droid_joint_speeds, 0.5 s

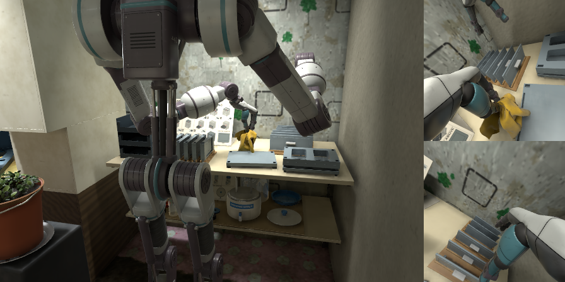R joints 38 30 -5 92 29 -84 5, 761 -402 1018, 0 0 -100, 100 0 0, 119, tips 21 -14 152, 30 130 154, 6 130 155. L joints 43 8 -48 89 27 -69 9, 671 -158 889, 1 -2 -100, -75 66 -2, 0, tips 21 -47 153, 31 -64 155, 6 -62 153. Torso joints 569. Base. Camera -856 -376 1253, 93 26 -27, 26 -96 -3

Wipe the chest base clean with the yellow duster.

[0.00, 0.00, 0.00, -0.01, 0.00, 0.00, 0.00, 0.00, 0.000, 0.000, 0.000, 0.000, 0.000, 0.000, 0.000, 0.000, 0.000, -0.24, 0.04, -0.10, 0.21, -0.20, 0.02, 0.13, 1.00, 0.000, 0.000, 0.000, 0.000, 0.000, 0.000, 0.000, 0.000, 0.000, 0.000, 0.000, 0.000, 0.000]
